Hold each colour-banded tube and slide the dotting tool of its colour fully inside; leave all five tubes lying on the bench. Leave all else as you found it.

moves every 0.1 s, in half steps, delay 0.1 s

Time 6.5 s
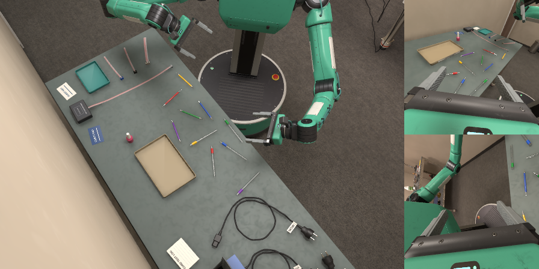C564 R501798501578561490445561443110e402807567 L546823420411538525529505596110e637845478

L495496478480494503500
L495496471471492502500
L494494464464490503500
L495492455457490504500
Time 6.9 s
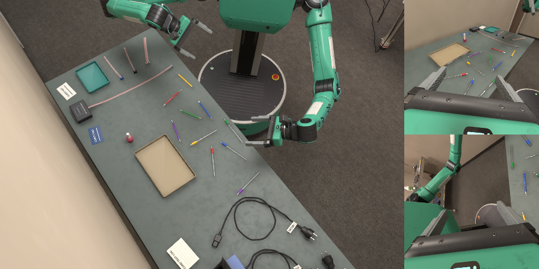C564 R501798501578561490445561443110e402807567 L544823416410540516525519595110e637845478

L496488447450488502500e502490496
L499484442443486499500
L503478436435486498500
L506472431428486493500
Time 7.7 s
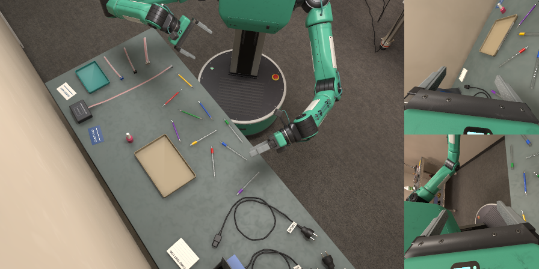C564 R501798501578561490445561443110e402807567 L544814388413533463516589542110e637842476

L528422439399480470500e493494495
L530412448399478466500e496492495
L532402459396476460500e496492495
L533392474394472454500e496492495
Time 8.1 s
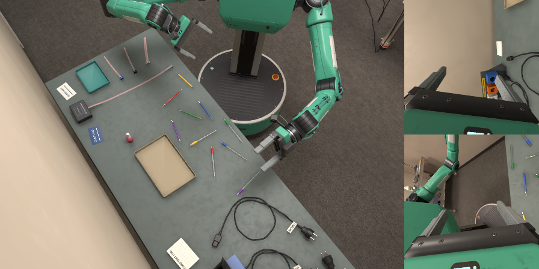C564 R501798501578561490445561443110e402807567 L549797374425510435535590474110e637840475

L533384487392468451500e496490495
L533378497386460447500e497486493
L530380502388456446500
L517392509394456447500
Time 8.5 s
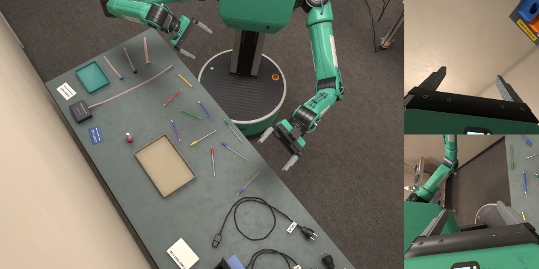C564 R501798501578561490445561443110e402807567 L556772370440474424571527435110e637837474

L503406523396460447500
L484424541397464444500
L468442553397468442500e494464487
L455466562401474441500e491468489
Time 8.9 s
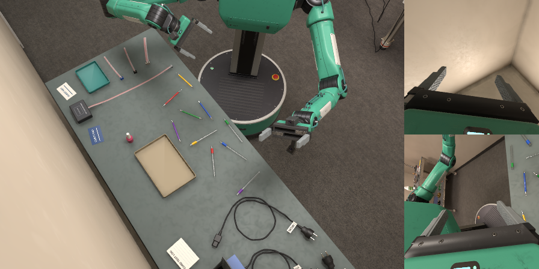C564 R501798501578561490445561443110e402807567 L556752375443441443581450470110e638829471

L444492565406478440500e493466488
L440516563407484438500e497464490
L444540558412490437500e498464491
L452560549420494438500e498466491
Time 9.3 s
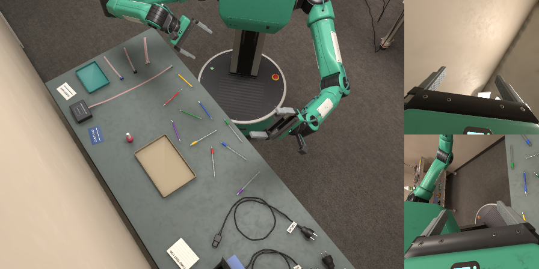C564 R501798501578561490445561443110e402807567 L544750389422442477550420533110e638822469

L464576539426498439500e499468493
L475588530431504440500e498468494
L489592522440508441500e498466494
L500592513448508444500e499470496
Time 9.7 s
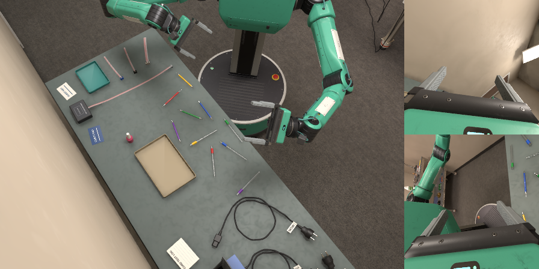C564 R501798501578561490445561443110e402807567 L535766397403477501516438577110e638815467

L513586507454510449500e496474495
L524582501461510452500e495474494
L530572499468510457500e498478497
L532562498474510462500e491482495
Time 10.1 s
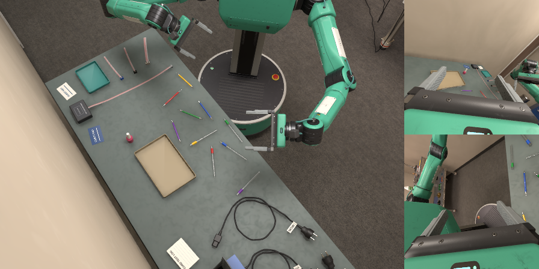C564 R501798501578561490445561443110e402807567 L538788398403522510502470595110e639809466

L532552498480510465500e490484497
L530542499483508470500
L527532499487506477500
L522522498492506483500
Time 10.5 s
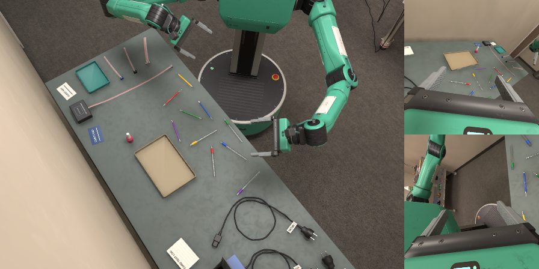C564 R501798501578561490445561443110e402807567 L544799397411544511503482598110e639807466

L513512500495504491500
hold
L502500503
L502498503
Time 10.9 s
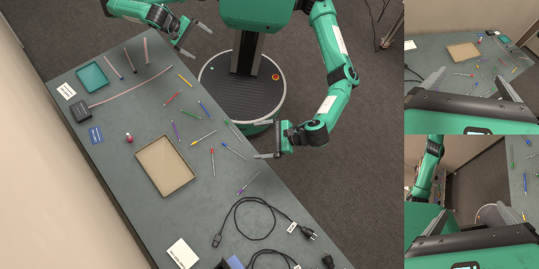C564 R501798501578561490445561443110e402807567 L547802397415552511505486599110e639805466

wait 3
L502498503
L504496505
hold
hold
R501520489492502506460 L496518511498508497460
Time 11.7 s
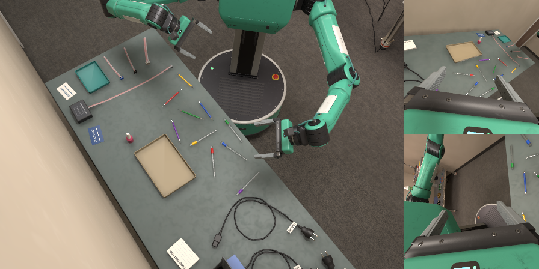C564 R501798501578561490445561443110e402807567 L547802397415552511505486599110e640805466

R500546477486506511460 L488542520495516494460
R498570466481510515460 L480564526492524493460
R495584458477512519460 L478576530490528490460
R496590457473514521461 L476584534490530490471
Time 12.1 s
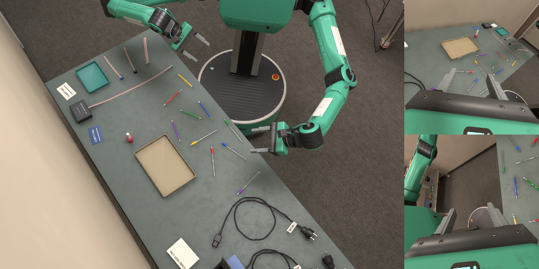C564 R501810495572566479437549440058e402809569 L544813401420556521518490598049e635809466

R497594454472514522500 L475588536490532490500
R497594454473514521500 L475590536490532490500
R498594456475514520500 L476590534490530490500
R499594457475512520500 L476592534490530490500
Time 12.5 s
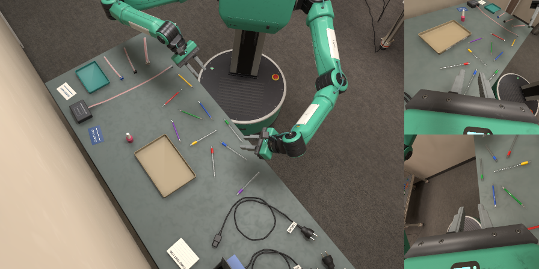C564 R500828486559570461426529439030e402813569 L539830407429563532538495592030e629813466

R499592457477512519500 L477590532491528492500
R502590460478512517500 L477586532491524492500
R503582465481510515500 L481576528492520493500
R504564476488506510500 L488558520495514497500
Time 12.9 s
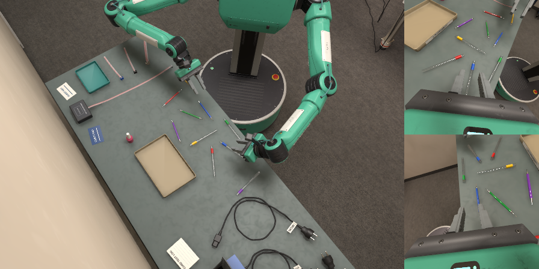C564 R499849476546569444418508443030e404822567 L534850414441569542556498583030e621819467

R504544486494504505500 L492540512496506498500
R503522495 L498520507499502498500
hold
R501498502
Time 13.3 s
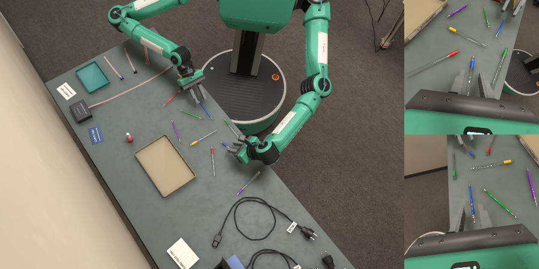C564 R500859472541568439416501445030e407828566 L531860417446571544562499579030e617822468

hold
hold
hold
R506508495 L493506508
R511518488e508512484 L487514513498500501500
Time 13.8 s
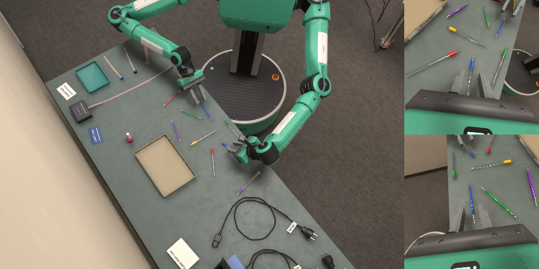C564 R500859472541568439416501445030e407828566 L531860417446571544562499579030e617822468

R510520487500500503500 L486518514
R510516490 L492516512
R506514495 L495512509
R504510499 L498508504
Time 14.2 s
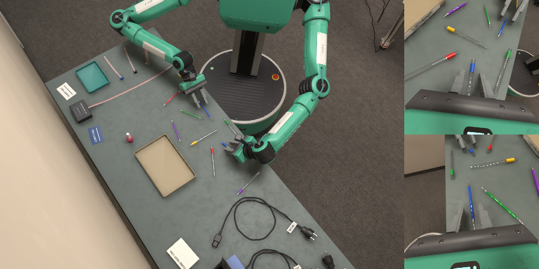C564 R502864469540569439416500445030e408831563 L528864419445572544562499579030e617825469

R503506500 L500504503
L502502503
L504502502
hold
R501502502500500500470 L504502502500500500478
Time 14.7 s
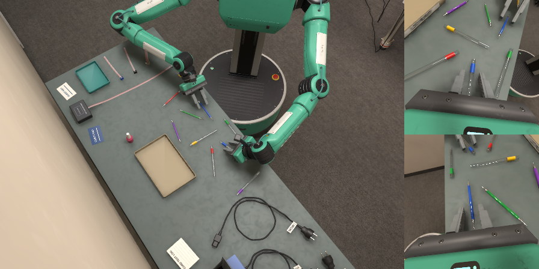C564 R502865469540568439416500445030e409832563 L528865419445571544562500579030e616825469

hold
hold
hold
hold
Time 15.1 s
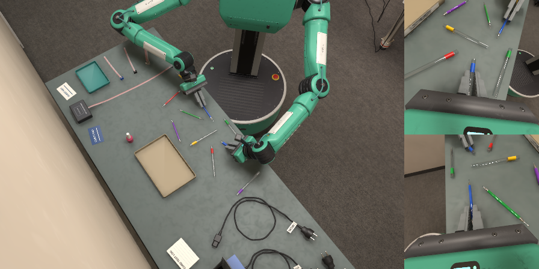C564 R502865470540568439416500445006e409832563 L528865420445571544562499579010e616825469

L500502500500500500497
L500502500498500501506
hold
hold
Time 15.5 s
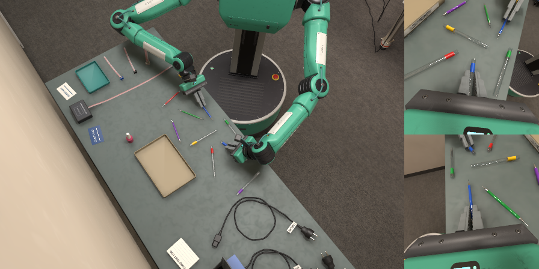C564 R502865469541568439417500445006e409832563 L528865420445571544562500578010e616825469

L500502500500500500500
hold
hold
hold
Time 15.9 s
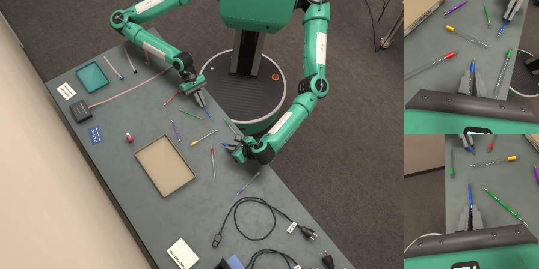C564 R502865469541568439417500445006e409832563 L528865420445571544562499578010e616825469

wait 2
R500484500502504499500 L497488502502496499500
R500466500502508496500 L491474505503492498500
R501450502505514491500 L481464505507486497500
R501446504509520485500 L472468507513478494500
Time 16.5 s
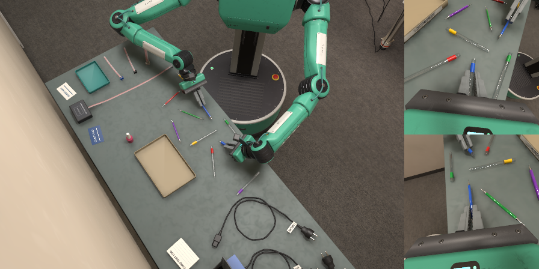C564 R501859469539568438413505450006e408831562 L525861420444571543557496582010e616824468

R498448504511524481500 L463472509515474493500
R497452502509528480500 L461476508517470492500
R497454502511530478500 L458480508518468491500
R498458501511530478500e500492487 L458484508517470492500
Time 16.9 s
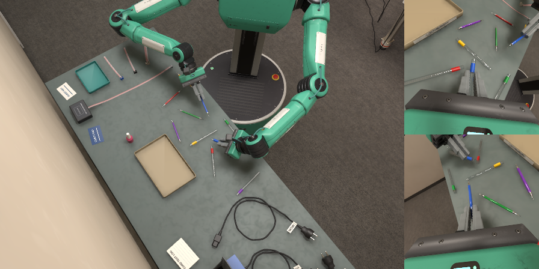C564 R501850470537567436408519467006e408830561 L518857421440570539540483590010e615823468

R497460502511530478500e502492486 L459486507517470492500
R496462501511530478500 L461488508518468491500
R497464502511528478500 L461488508517470492500
R497464502512528480500 L461488508517470492500
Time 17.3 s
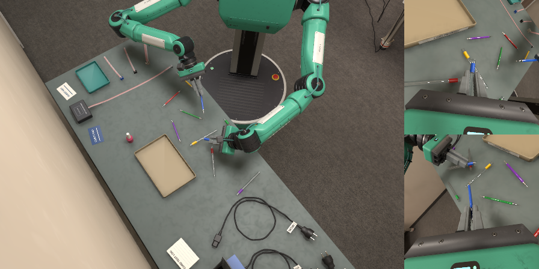C564 R499841470533567434408537491006e409829559 L508854422437570534516469594010e611822468

R497466502512530480500 L461490508518468491500
R497468502511530478500 L461492508517468492500
R497468502511530478500 L461492508517470492500e473500504
R495470504511528478500 L462490510517470492500
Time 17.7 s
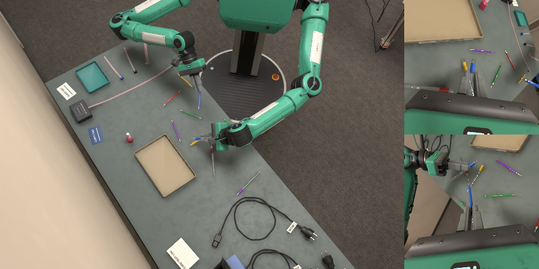C564 R498834470529568433415551515006e410829556 L499853424434570527491457590010e608821468

R494470502511528478500 L462492510518468491500
R497470502512530480500 L462492510518468491500
R497470502512530480500 L461492508517468492500
R496472501511530478500 L463494509517470492500
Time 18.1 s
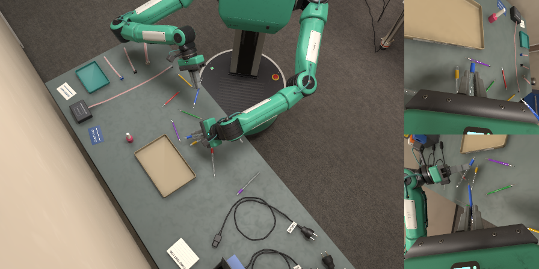C564 R497828470525570433431561538006e411829552 L490851426434572521467447578010e603820469

R496474501511530478500 L463494512518470491500
R496474501512528480500 L463494512518468491500
R496474501512528480500 L463494512517470492500
R494476499511530478500e506494482 L465494510517470492500
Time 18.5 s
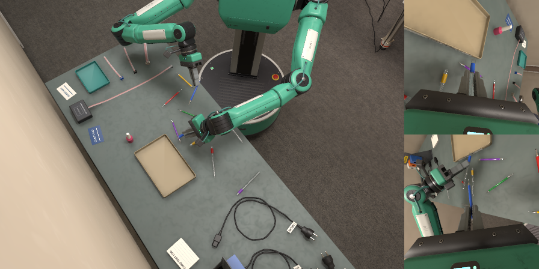C564 R495822470521572434455567559006e414829545 L480850428435575514445441558010e595816470

R493482498511528481500 L466494512518468491500
R493484498509522483500 L464492513518468491500
R493490495506516488500 L466492515517470492500
R494498492505510493500 L468494515515470490500
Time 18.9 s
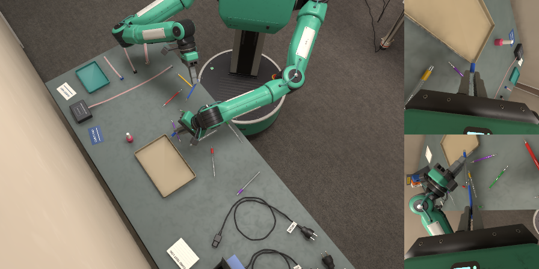C564 R493819469519574436475567570006e414828543 L472850430438578509429439535010e587812472

R496500495503506498500 L473492517514472492500
L478490517513476494500
L487490516509482495500
L496490514507490497500
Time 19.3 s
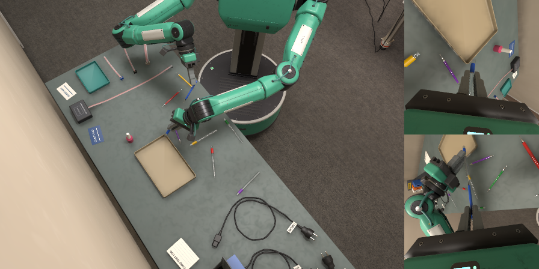C564 R492819468519575436478566571006e415828543 L467848433441580505421441515010e583809474

L500492510
L504496505500498500500
hold
L504498502500500500500
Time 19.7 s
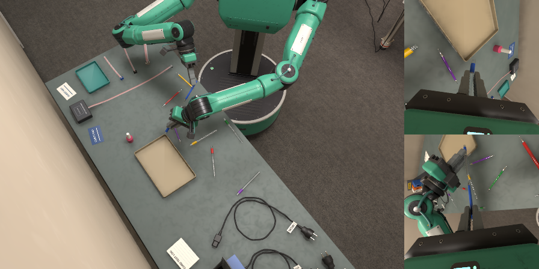C564 R492819468519575436477566571006e415828543 L467848434441581504420441513010e583809473

hold
R498504497497500500500
R492508493497498500500
R493510491
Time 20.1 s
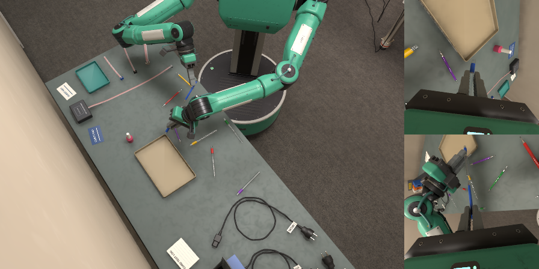C564 R491820467519574436477567571006e414828543 L467848434441581505420441513010e583809473

R494508489
R493508488
R492510486
R489512486
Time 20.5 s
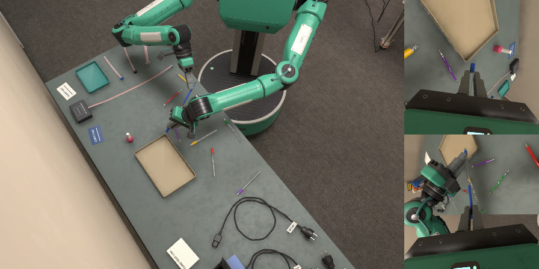C564 R489823465519574436477567570006e414829546 L467848434441581505420441513010e583809473

R486514483
R484516477
R483518475
R480520472
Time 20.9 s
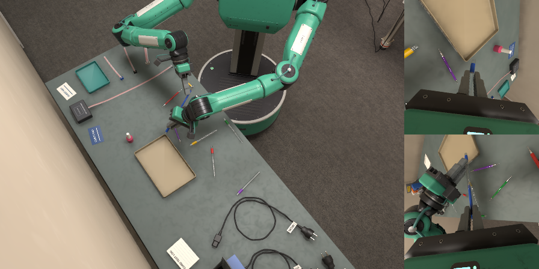C564 R485827460520574436477567570006e413831548 L467848434441581505420441513010e583809473

R482522474
R485518478
R488512484
R494504492
